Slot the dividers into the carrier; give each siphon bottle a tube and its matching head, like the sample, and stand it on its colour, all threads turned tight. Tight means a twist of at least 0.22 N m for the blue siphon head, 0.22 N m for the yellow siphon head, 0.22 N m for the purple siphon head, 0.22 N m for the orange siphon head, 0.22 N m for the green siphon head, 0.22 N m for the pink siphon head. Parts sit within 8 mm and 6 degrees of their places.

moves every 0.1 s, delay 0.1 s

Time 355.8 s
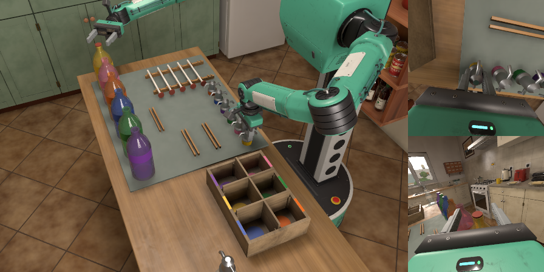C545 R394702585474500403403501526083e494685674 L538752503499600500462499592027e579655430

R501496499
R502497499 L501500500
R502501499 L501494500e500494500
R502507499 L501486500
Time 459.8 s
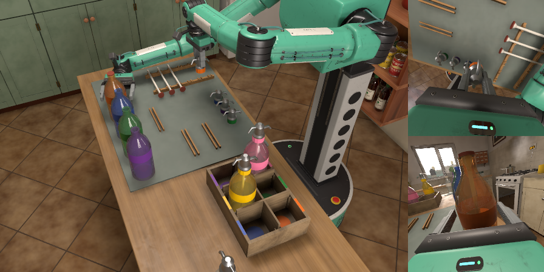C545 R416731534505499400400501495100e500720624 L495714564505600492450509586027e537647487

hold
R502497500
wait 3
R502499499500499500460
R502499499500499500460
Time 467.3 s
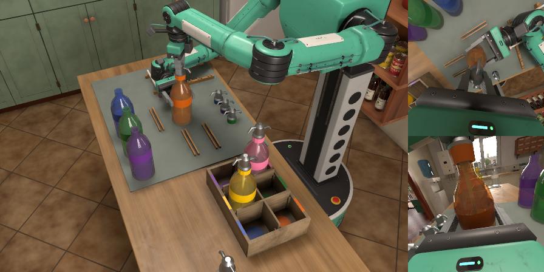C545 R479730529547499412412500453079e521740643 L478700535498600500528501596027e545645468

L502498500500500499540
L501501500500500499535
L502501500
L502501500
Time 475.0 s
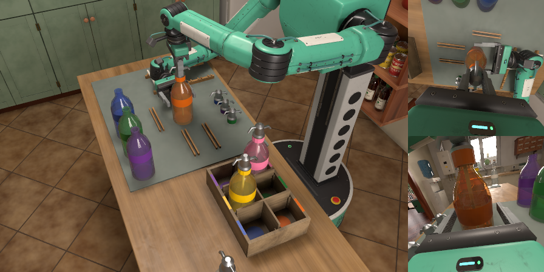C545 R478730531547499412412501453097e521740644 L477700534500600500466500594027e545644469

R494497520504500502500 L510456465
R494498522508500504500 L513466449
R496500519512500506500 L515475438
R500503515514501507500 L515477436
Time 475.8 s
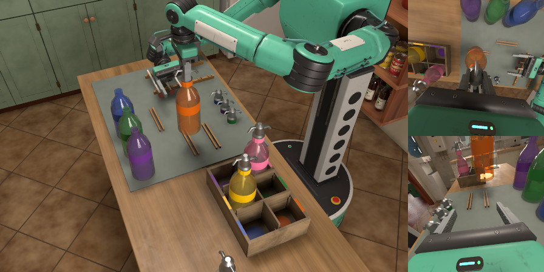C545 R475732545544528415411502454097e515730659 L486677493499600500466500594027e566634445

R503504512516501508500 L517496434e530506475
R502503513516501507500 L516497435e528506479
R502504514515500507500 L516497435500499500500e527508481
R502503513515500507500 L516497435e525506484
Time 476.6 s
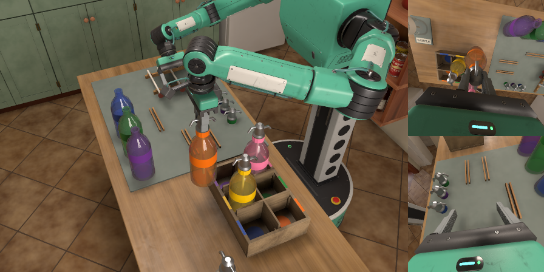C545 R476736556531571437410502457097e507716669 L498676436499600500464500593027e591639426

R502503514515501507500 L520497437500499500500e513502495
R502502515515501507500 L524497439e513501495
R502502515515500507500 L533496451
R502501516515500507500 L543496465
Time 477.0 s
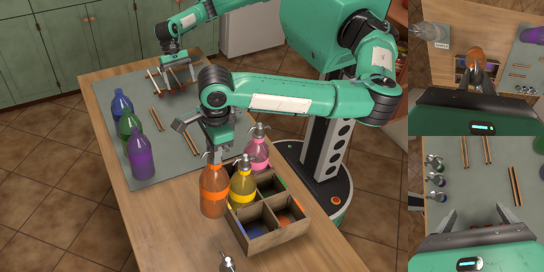C545 R477738561523586455409503459097e503711669 L506676409498600500463500593027e598640423

R502501516515501507500 L548497488
R502501516516501508500 L548497506
R501501516516501508500 L545496518500499500500
R501501515515501507500 L543496521
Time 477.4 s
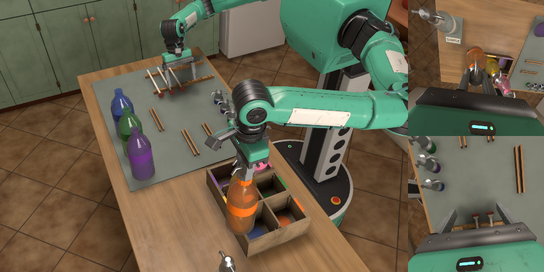C545 R477739566514595473408502460097e500707668 L523676400498600500463500593027e616643418

R501501514513500506500 L542497522
R501501511511500505500 L542497521
R502500508508500503500 L543497522
R501499506504500502500e496494497 L541497521
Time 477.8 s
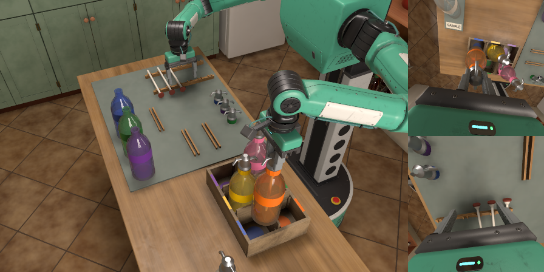C545 R477740573503600495408501461097e497704665 L543677408498600499462500593027e634647416

R501500504502500501500e497495499 L531497517
L520496512
L509496508
L503497504
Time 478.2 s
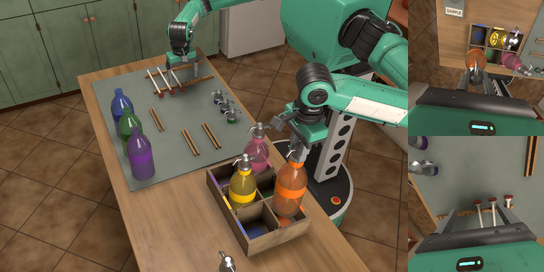C545 R477740574501600500408501461097e496702664 L556677413498600499462500593027e647651416

L501497503
hold
hold
hold
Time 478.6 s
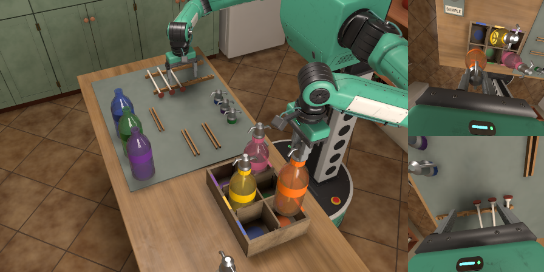C545 R477740574501600500408501461097e496702664 L558677414498600499462500593027e648651416

hold
R500500503 L500496504
R500500504 L500496505
hold
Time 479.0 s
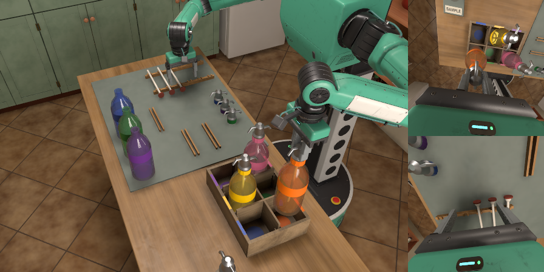C545 R477740574501600500408501461097e496702665 L558677415498600499462500593027e648651416

hold
hold
R501502501500500500460 L500497502500502500500
R500505501500500501460 L499499502500504500500
R500510501499500501460 L499503502500506499500
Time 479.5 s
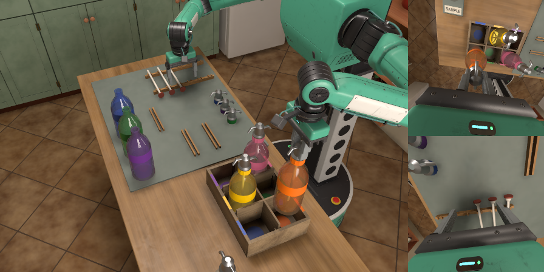C545 R477740574501600500408501461093e496702665 L558677415498600499463500593027e648651416

R500514500499500501466 L499510502500507499500
R501517500 L500520502e501502500
R501517500 L501529502e503505500
R501517501 L502535502e503507500
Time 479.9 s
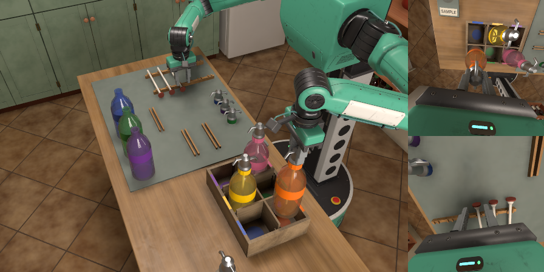C545 R477746574500600499408500461037e498704665 L557683415499600500471500596027e648652416

R501516502 L502537502e502506500
R501515502 L501529502
R500513501 L501518502
R500509501 L501508502
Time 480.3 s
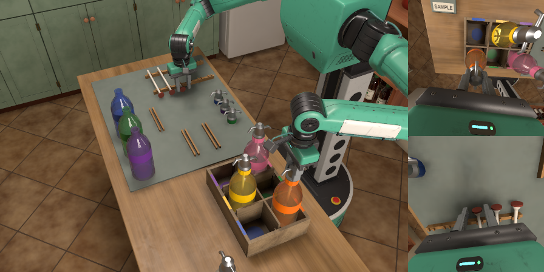C545 R477753574500600499408500461037e499707665 L557699415499600500471500596027e651655417

R501505502 L502503502
R501502502
L501498502
hold
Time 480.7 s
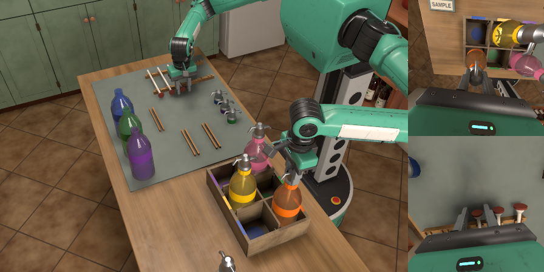C545 R477756574500600499408500461037e500708665 L557702415499600500471500596027e651655417

hold
R500499501500500501463 L500499501500500500523
hold
L501498501
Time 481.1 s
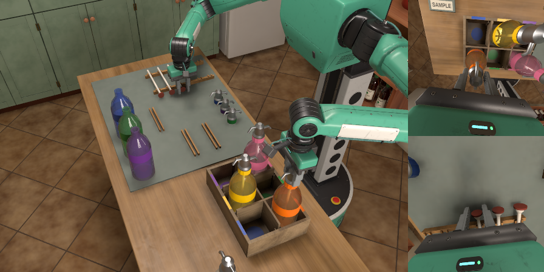C545 R477756574499600499408499461025e500708665 L557702415499600499471500596047e651655417

L501496502
L501489502
R501498501 L500481503
R501491501 L498470510
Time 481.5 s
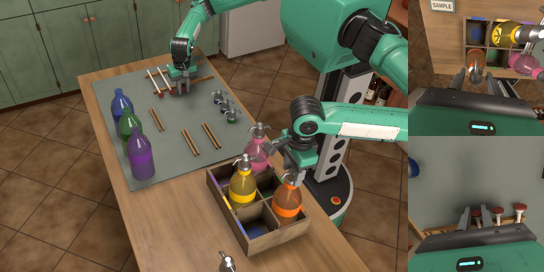C545 R477756574499600499408499461025e500708665 L557699416499600500471500596050e651655417

R501481501 L494465522
R499466499498500499500 L488475541500499500500
R497453495495501498500 L483490557
R490446486488503497500 L481498564500499499500e466488498
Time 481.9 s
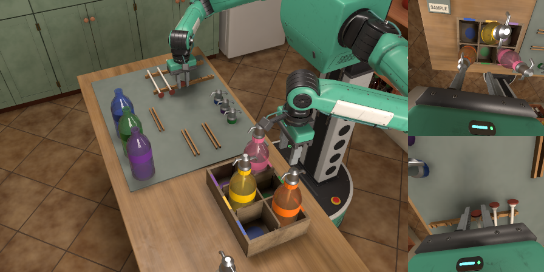C545 R477746573500600497408499461025e498705665 L553689428499600499470500595050e646652416

R484445477481504495500 L481499564e463486499
R480443471475505494500 L481498565501498500500e459485501
R478443467473506493500 L481499565
R477443466472507493500 L481499565500498500500
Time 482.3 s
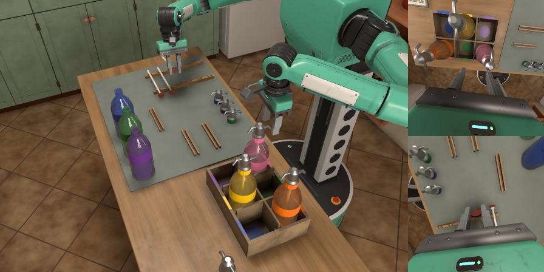C545 R471725564506596473406496467025e495700664 L546688451500600499469500595050e631647416

R476442465471507493500 L481500565
R476443467471507493500 L481503564501499501500e445487513
R477442467472506493500 L481507563501499501500e444488517
R477441468472507494500 L482515561500498500500
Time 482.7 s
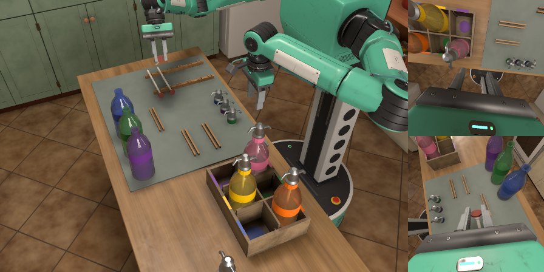C545 R461701550511576436403496478025e493701659 L537689478500600499466500594050e609641419

R477444470473507494500 L483524559
R482457477479505495500 L484532555501499501500
R490472485487503497500e499506481 L485536552501499501500
R496485492493502499500 L485538551500498501500
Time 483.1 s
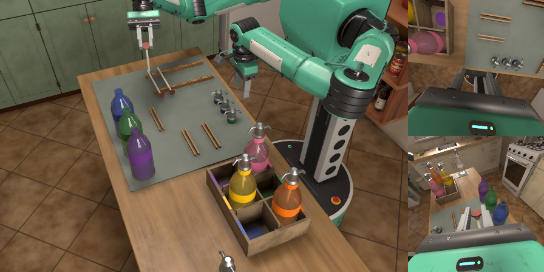C545 R450677537511545411401499488025e492703650 L529701506499600499464500593050e585641429

R499493497 L485539551500498500500e450517533
L485539551e454518535
L484539551500499501500
R502499500500500500500 L484538552500498501500
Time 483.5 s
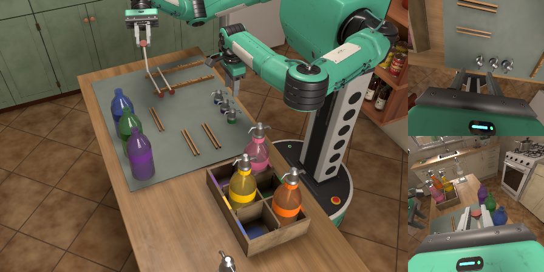C545 R449674536510541410401499489025e492704647 L522717528500600499462501593050e564647443

L484535552
L484531553
L484525552
L487517542
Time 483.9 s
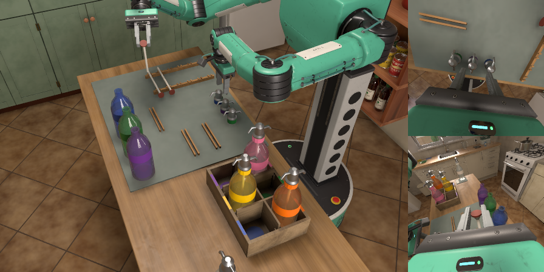C545 R449674536510541409401499489025e492704647 L515732551500600499461501592050e547657463

L492510528
L496504512
L499501503
hold
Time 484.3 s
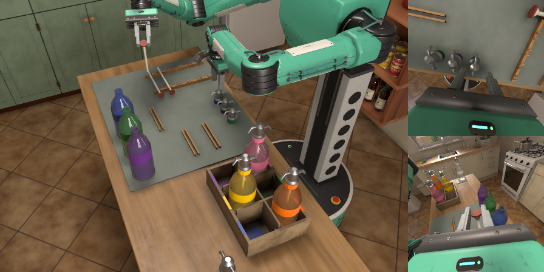C545 R449674536510541409401499489025e492704647 L512736562500600499461501592050e540661475

hold
hold
hold
R502499499 L502499498
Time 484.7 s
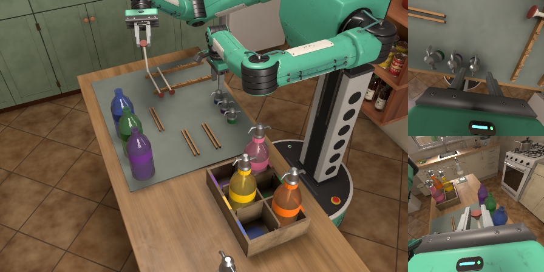C545 R449674536510541409401499489025e492704647 L512736562500600500461500592050e540661475

R502498498 L502500497
R502498497 L501500497
hold
hold
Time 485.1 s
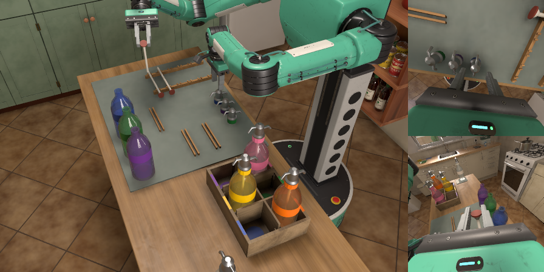C545 R450674535510541410401499489025e491704647 L512736561500600500461500592050e540661475

R501498499499500500500 L502499500
R497492495496500500500
R491484488492500499500
R482472478487500498500
R475461470481500497500
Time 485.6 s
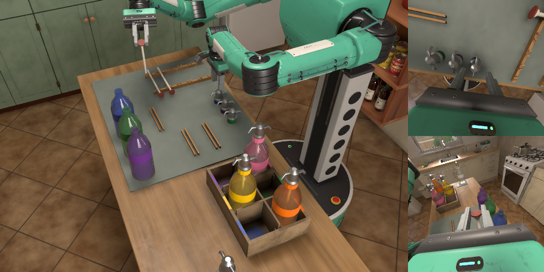C545 R447671533510536407401499489025e491704644 L512736561500600500461500592050e540661475

R471456466478501497500
R470458467479501498500
R473471471484501499500
R478486476490501499500
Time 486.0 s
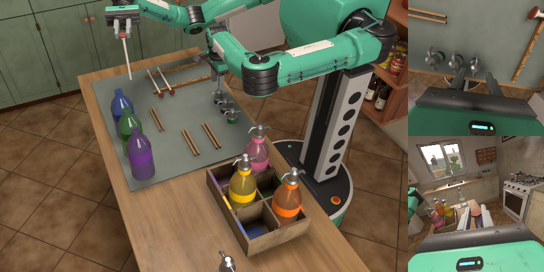C545 R435655520512508401401501488025e488701625 L512736561500600500461500592050e540661475

R484500482
R490507488
R496511494
R501511498
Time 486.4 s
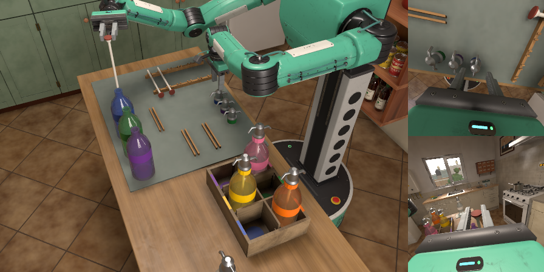C545 R427652512511499401401501489025e488698615 L512736561500600500461500592050e540661475

R502509500
R502505500
hold
hold
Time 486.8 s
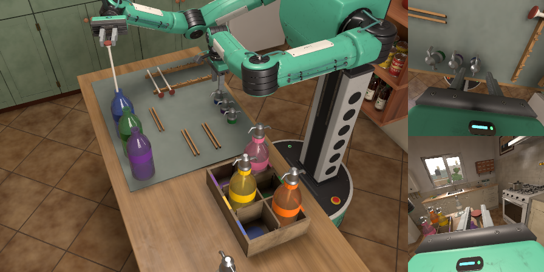C545 R426657511511499401401501489025e489700615 L512736561500600500461500592050e540661475

hold
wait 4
R502507499 L502501500
R503517499 L502504500
R503532499 L503510500500500501500
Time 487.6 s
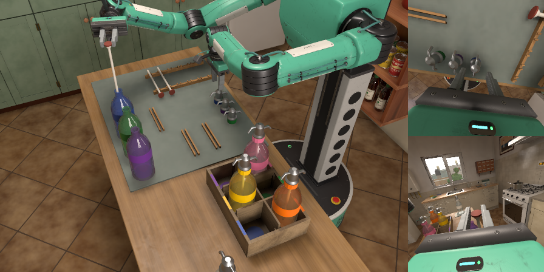C545 R426658511511499401401501489025e489701615 L512736561500600500461500592050e540662475

R502544500e511522496 L504514500e500506501
R502553500 L505516501e500506500
R502554499 L503517501
R502553500 L503517500
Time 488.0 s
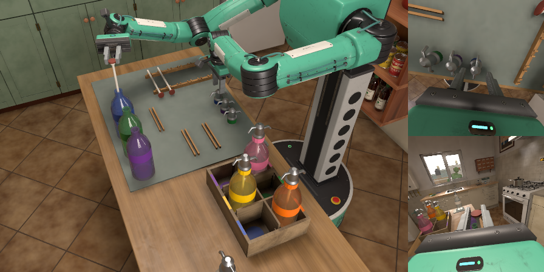C545 R427676511511499401401501489025e494710615 L513742562499600500461500592050e540664475

R502552500 L502516499
R503541500 L502514499
R502527499 L502512500
R502514499 L501508500
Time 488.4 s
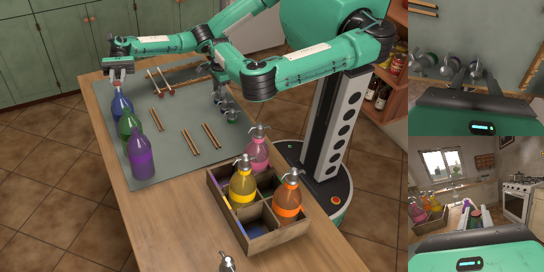C545 R427698511511499401401501489025e499718615 L513749562499600500461500592050e540668476

R502508500 L501504499
L501501499
hold
hold
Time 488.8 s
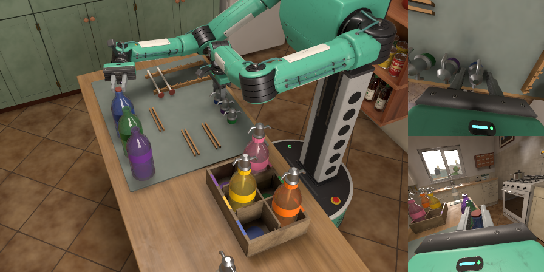C545 R426702511510499401401501490025e500719615 L513752562499600500461500592050e540670477

R502499499500499500540 L502499500501500500460
R502498499500500500540 L501499500501500500460
R502497499500500500540 L501500499500500501460
R502497500500500500540 L501500500500500501471
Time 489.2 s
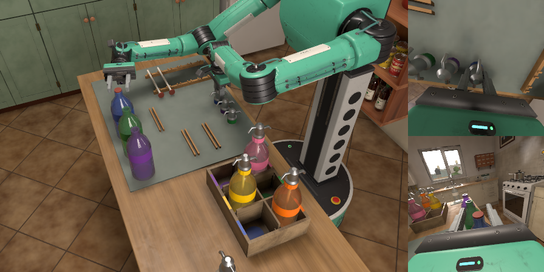C545 R427702511511499401401501489061e500719615 L513752562499600500461499592028e540670476

R501497500500500500536 L501501500500500500500
R501498500 L501500500
R501502500 L501494500
R502510499 L501485500
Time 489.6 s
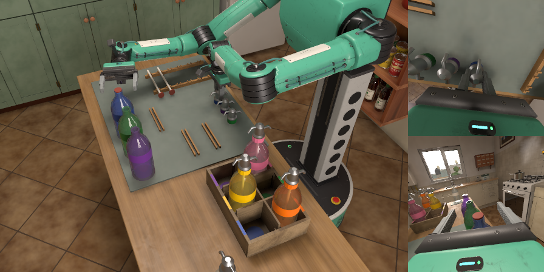C545 R427702511511499401401501489101e499719615 L513752562499600500461500592027e540670476

R503521498 L501470499
R503530498 L500457499
R503535498 L494451496499498499500
R502537497 L487449493497496498500
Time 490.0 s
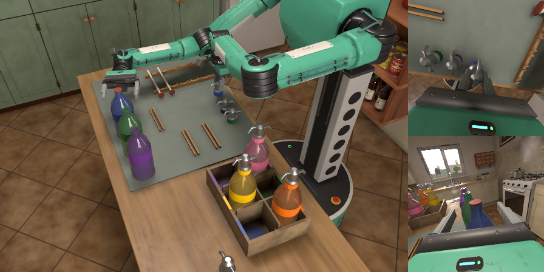C545 R427712511511499401401501489101e501721614 L513738561498600500461499592027e540663475

R502538498500500500500 L478450488496494497500
R502534498 L472454486495493497500
R503525498 L476465488496493498500
R502515499 L484476492497495499500
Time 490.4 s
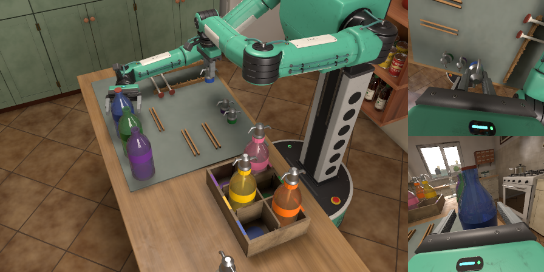C545 R427728509511499401401501489101e503722610 L503718556503600494452507588027e540652476

R502507500 L493488495
hold
L502500499500500500500
hold
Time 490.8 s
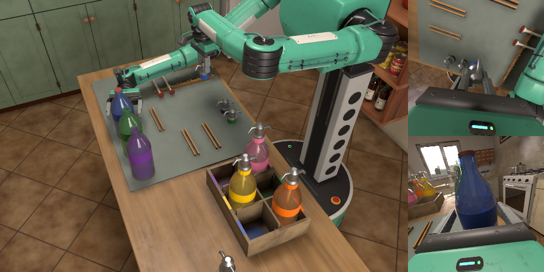C545 R427731509511499401401501489101e503722609 L500714555504600492450508586027e540648477

hold
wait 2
R501498500
hold
hold
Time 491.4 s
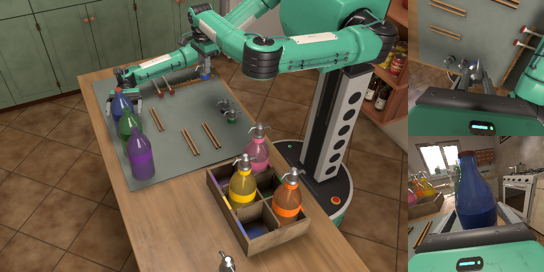C545 R426731509511499401401501489101e503722609 L500714555504600492450509586027e540648477

hold
R502498500
Re493493505
R502498500e488489511
Re487486512
R501497501e487485510
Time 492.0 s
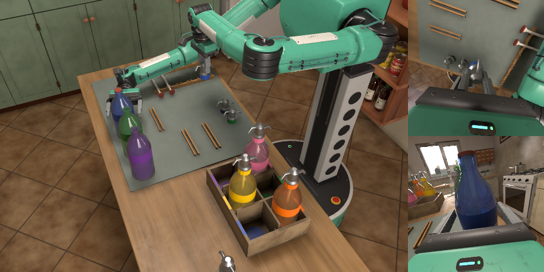C545 R427731509511499401401501489101e501720612 L500714555504600492450508586027e540649477

Re488485508
Re488484506
R502498500e489484505
Re488483504
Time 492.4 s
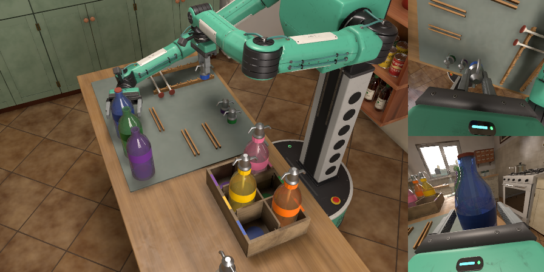C545 R427731509511499401401501489101e496715618 L500714555504600492450509586027e540648477

R502498500e489483502
R502497500499500501500e490483499
Re491483498
R502498499e491483497
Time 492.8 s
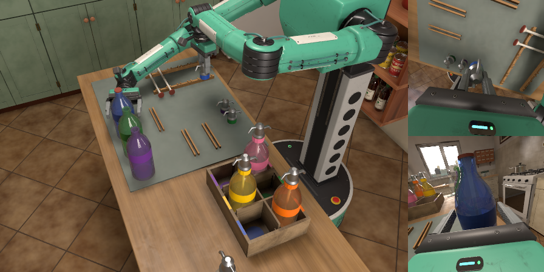C545 R427731510511499401401501489101e492708621 L500714555504600492450509586027e540648477

Re492483496
Re492483494
R502497499e494483493
Re494483492
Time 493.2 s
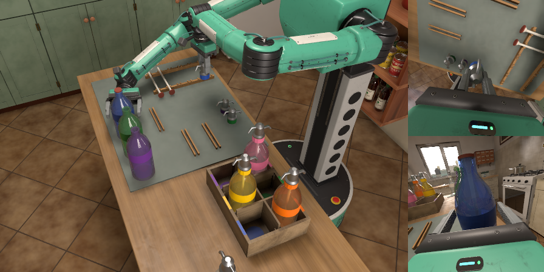C545 R426731509511499401401501489101e488701622 L500714555504600492450509586027e540649477

Re494483490
R502498500e495484489
Re496484488
Re496485487
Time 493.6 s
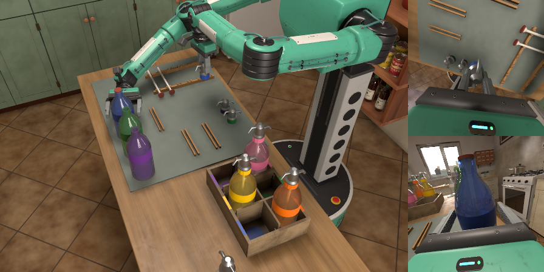C545 R426731510511499401401501489101e485693621 L500714555504600492450509586027e540648477

R503498499e496485485
Re497487484
R502497499e498488483
Re499488482
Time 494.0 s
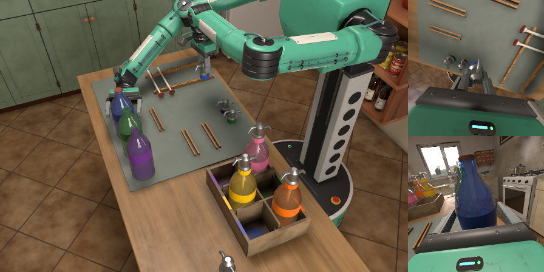C545 R427731510511499401401501489101e484686618 L500714555504600492450509586027e540648477

hold
hold
hold
hold
hold
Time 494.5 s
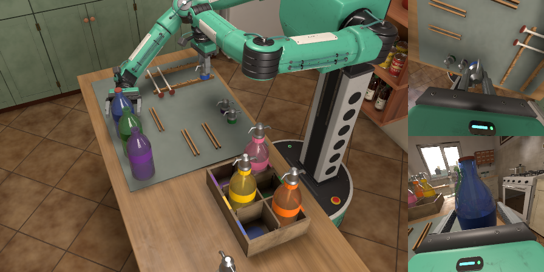C545 R426730509511499401401501489101e483681614 L500714555504600492450509586027e540649477

R502499500500500500460
R502499500500500500460
R502498499500500500460
R503498499500500500460
R504498499500500500490 L501497499
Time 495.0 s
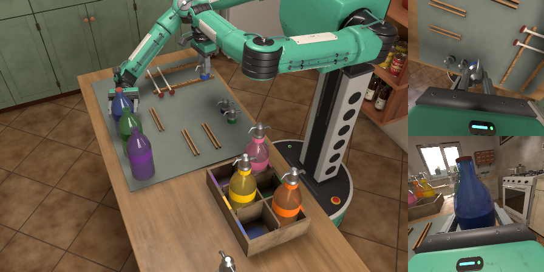C545 R426730510511499401401501489078e483682614 L500714555504600492450509586027e540649477

R504493500500500500490 L499493498499499500500
R507486501500500500490 L496486497499498499500
R514475505e495488526 L490475494498497499500
R523469510 L485465492497495498500
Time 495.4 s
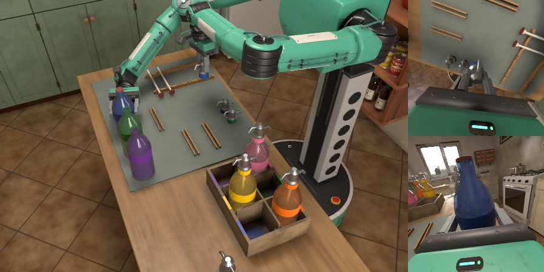C545 R427729510511500401401501489078e482679617 L498712554505600492449510585027e540647477

R536472516499499501500 L482458491496494498500
R547480519499496501500 L480455490496494498500
R556490519499492500500e500489531 L479454488496494498500
R560495518499487500500e501489521 L478456488496494498500
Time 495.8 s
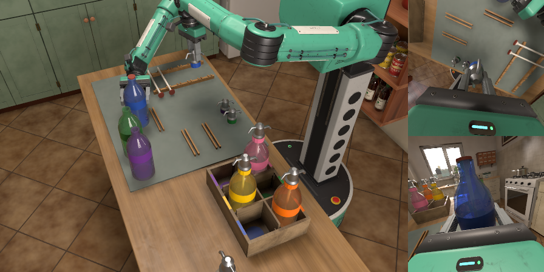C545 R441720516512500401401501488078e481671636 L490696551509599487442516580027e540639482

R562499518499483500500e501492514 L477464487496494498500e498481523
R562501519499481500500e502500513 L477476487497495498500e499481525
R557508518500482500500e502508510 L481494490498497499500e498491519
R548513516500485501500e501510503 L487510494
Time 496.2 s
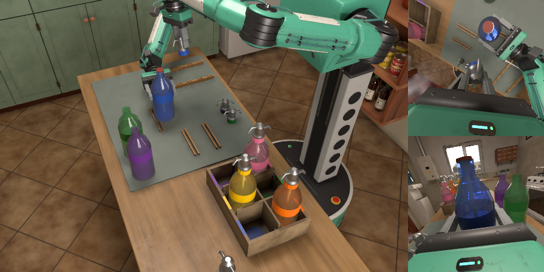C545 R466720524533499406406501466078e481668646 L480681545514598483437522574027e540630490

R531518509499490500500e501512497 L492523495
R515521503e500515491 L494528495
R505516500500499500500 L496523496
R503509500 L499514498
